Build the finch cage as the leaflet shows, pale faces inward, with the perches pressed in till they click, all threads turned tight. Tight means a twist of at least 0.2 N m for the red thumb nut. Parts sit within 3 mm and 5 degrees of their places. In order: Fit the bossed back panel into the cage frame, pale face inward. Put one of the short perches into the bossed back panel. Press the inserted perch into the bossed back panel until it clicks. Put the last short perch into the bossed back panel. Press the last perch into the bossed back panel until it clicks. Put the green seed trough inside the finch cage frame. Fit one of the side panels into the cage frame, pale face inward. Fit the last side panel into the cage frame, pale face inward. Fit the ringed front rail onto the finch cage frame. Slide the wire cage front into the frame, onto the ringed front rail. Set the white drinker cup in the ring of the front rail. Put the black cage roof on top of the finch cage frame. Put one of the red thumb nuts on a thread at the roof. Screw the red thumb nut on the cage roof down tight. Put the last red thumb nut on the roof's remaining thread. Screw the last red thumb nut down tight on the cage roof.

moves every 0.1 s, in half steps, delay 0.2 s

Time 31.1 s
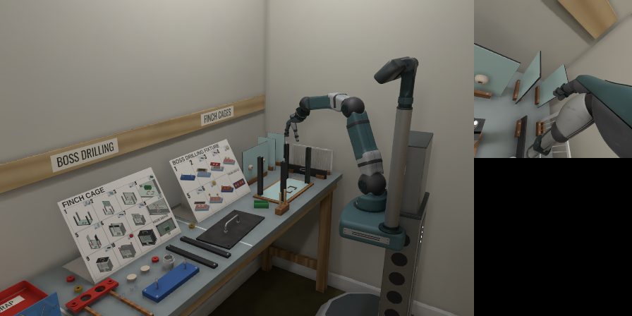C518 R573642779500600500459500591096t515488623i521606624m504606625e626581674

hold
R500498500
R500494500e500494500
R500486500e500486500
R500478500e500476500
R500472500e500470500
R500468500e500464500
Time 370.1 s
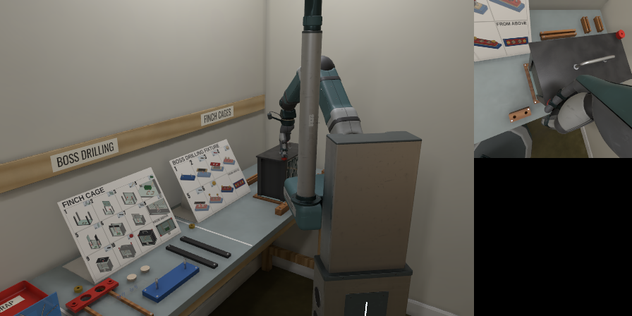C518 R550634675490580441513560579005t515536624i521557626m504557625e574532607

R492508506499624502500
R492508509500624500500
R495508512497624500500
R498510512497624500500
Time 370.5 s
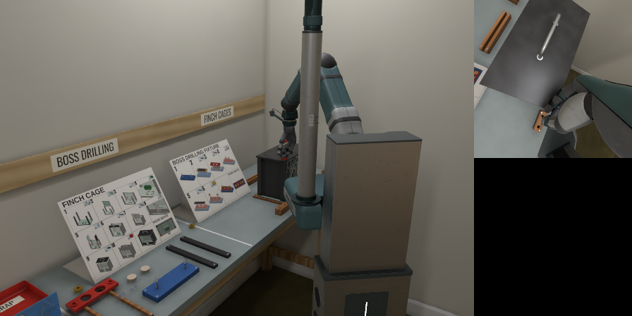C518 R547634678447580471569560540006t515536624i521557626m504557626e574530604

R500510513500624500500m500507502
R501508511500624500500
R504510511500624500500
R505508512500616500500
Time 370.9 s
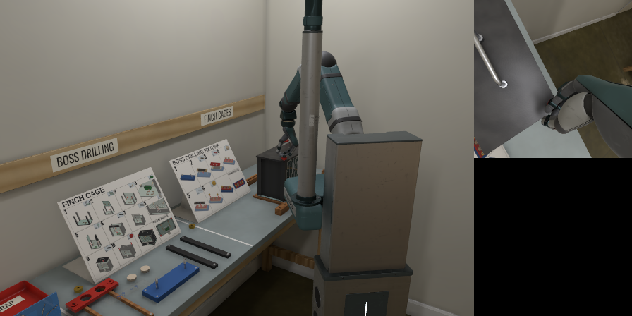C518 R547634682444580522574560472006t515536624i521557626m504558626e574529603

R504498508500574500500m501506502
R501490506500522500500
R496490502502458501500
R494492495502408501500m500499500
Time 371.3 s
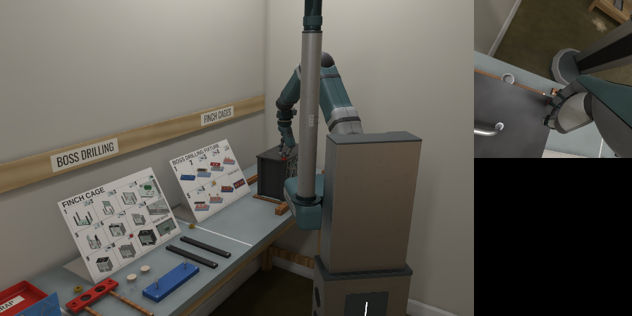C518 R549633685468580551543560432008t515536624i521557626m504561627e572529603

R495496491500384500500m500495498
R493500489500380500500
R495500488500378500500m500496499
R497500487500378500500
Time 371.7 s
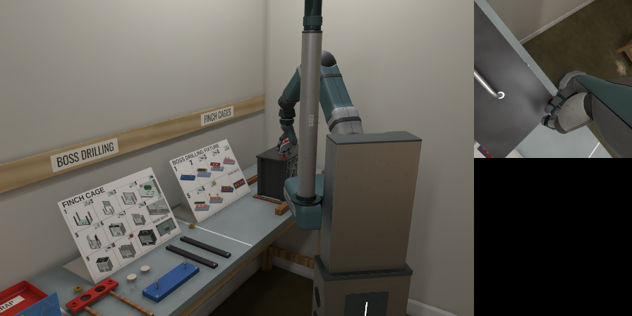C518 R547632682444580521575560472007t515536624i521557626m505560626e573528602

R500500487500380500500
R503500487502378501500
R507500488502378501500
R509500489500378500500
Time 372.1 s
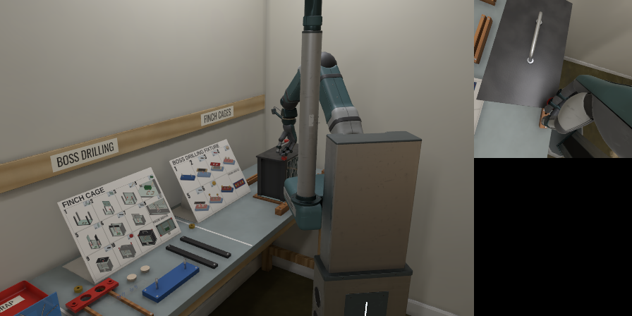C518 R546632678448580470569560540006t515536624i521557626m505558626e574529604

R511500493500380500500
R512500495500380500500
R514500496500378500500
R513500500500378500500
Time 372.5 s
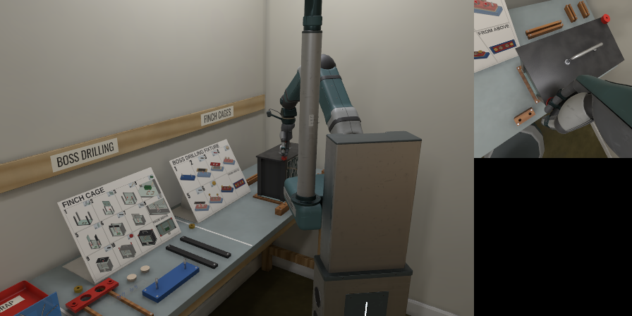C518 R550632675490580441513560579006t515536624i521557626m505558626e574531606

R512500505500378500500
R512500507500378500500
R512500507500380500500
R508500509500380500500
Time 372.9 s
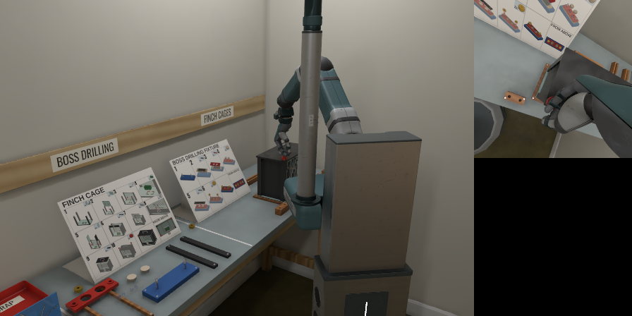C518 R555632676540580456446560559006t515536624i521557626m505558626e573533607

R505500512500378500500
R503500513500378500500
R500500513500380500500
R497500513500380500500
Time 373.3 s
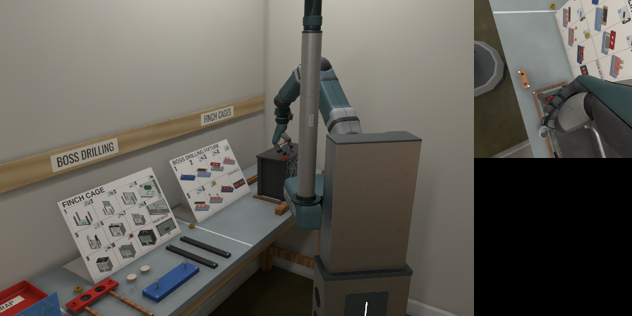C518 R557632680560580503420560496006t515536624i521557626m505558626e571533607

R495500512500378500500
R492500509500378500500
R489498507500380500500
R488500505500388500500
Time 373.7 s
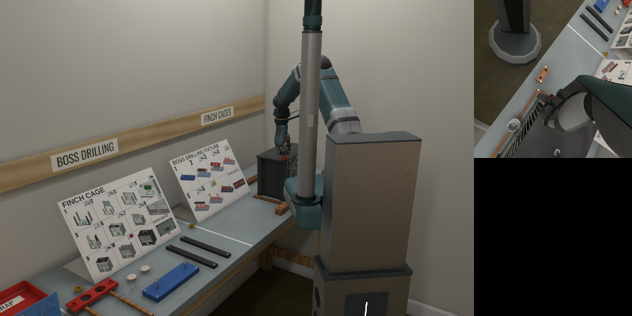C518 R555632684536580549453560436006t515536624i521557626m505558626e571531605

R492512504500428500500
R497522503500472500500
R500518500
R500508500
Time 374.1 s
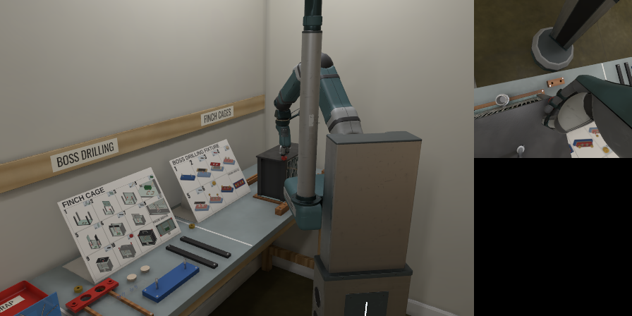C518 R552633685499580561501561420006t515536624i521557626m505558626e571530603

Rm499504501
Rm499505501
R502504501500510500500m499506502
R504504501500550500500
R508506499500594500500m499507503
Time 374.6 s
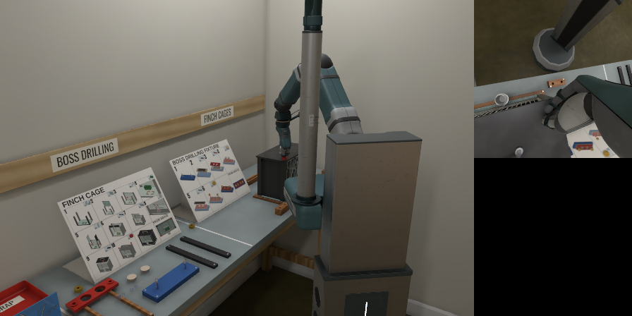C518 R552634685499580560502560420004t515536624i521557626m504554624e571530604

R509506495500618500500
R509506495500624500500m500507502
R508508494500624500500m500507502
R508508491500624500500
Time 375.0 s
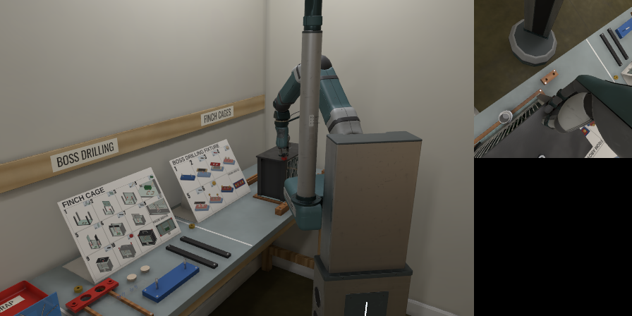C518 R555634684531580552459560431005t515536624i521557626m504555624e570532605

R505508491500626500500m500507503
R503508490500624500500
R500508490500624500500
R499508489500624500500m499507503
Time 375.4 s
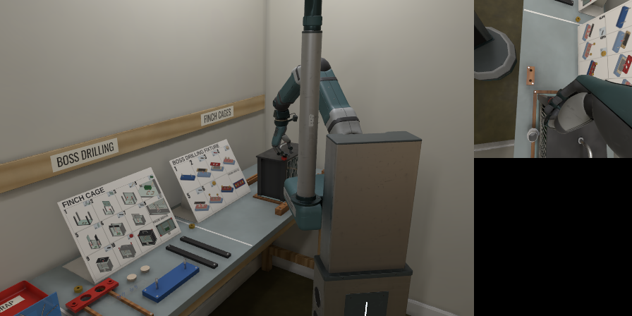C518 R557634680560580509421560488005t515536624i521557626m504556624e570534607

R496508492500624500500
R495508493499624502500
R492508494497624500500m499507503
R491508495497626500500
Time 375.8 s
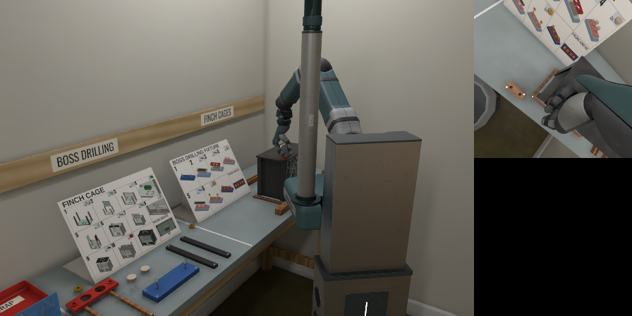C518 R555634676544580460441559554006t515536624i521557626m504557625e572534608

R490508500497626500500
R490508502497624500500
R489508504497624500500
R491510505499624502500
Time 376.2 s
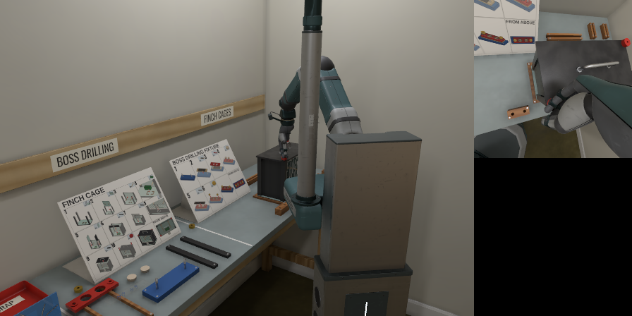C518 R551634675497580441504559580006t515536624i521557626m504557625e574532607

R492510506499624502500
R492508509497624500500
R494508511497624500500
R495510512497624500500
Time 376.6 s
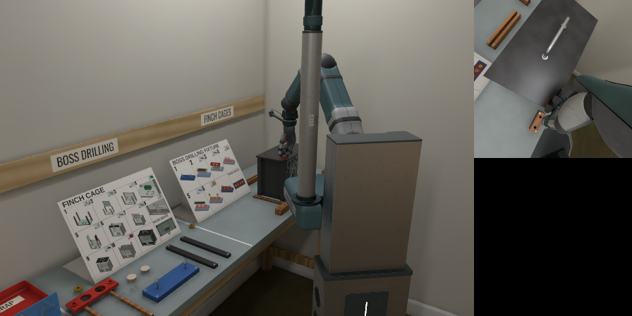C518 R547634677451580466564560548005t515536624i521557626m504557626e574530605

R500510513500624500500m500507502
R503510513500624500500
R504510514500624500500
R505508512500614500500
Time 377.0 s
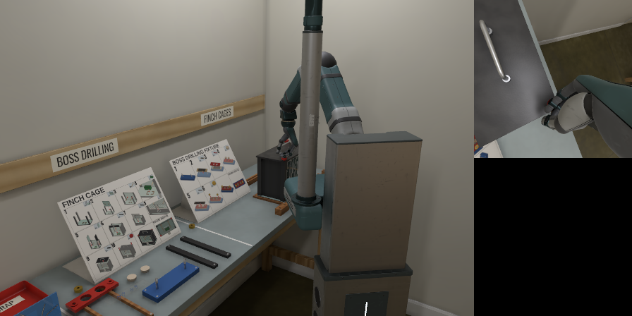C518 R547634682442580515577560480006t515536624i521557626m504557626e573529603

R502498510500574500500
R501490506502522501500m501506502
R497490500502458501500
R494492495502408501500m501499500
